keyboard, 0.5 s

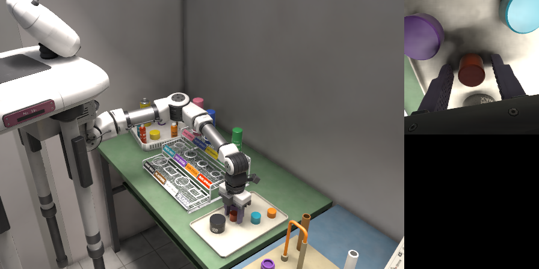R 119 938 1027, 1 100 -1, 67 -1 -74, 49. Base. Camera 958, 0 51 86, 100 -1 0

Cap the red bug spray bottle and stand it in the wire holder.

> x32
